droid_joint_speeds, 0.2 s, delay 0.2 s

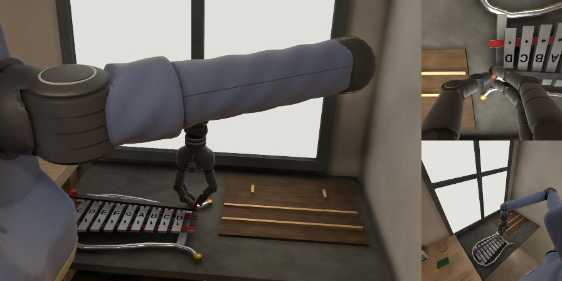R joints 95 57 -111 119 -74 -6 63, 621 -343 89, 0 0 -100, 4 100 0, 3, tips 0 -13 176, 15 11 177, -15 13 177. Torso joints 756. Base. Camera -580 -538 827, 90 11 -41, 13 -99 2

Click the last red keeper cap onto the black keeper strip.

[0.33, 0.07, -0.16, 0.10, -0.03, 0.18, 0.02, 0.77, 0.000, 0.005, 0.000, 0.000, -0.006, -0.001, 0.000, 0.000, 0.000, 0.017, 0.000, 0.000, 0.00]
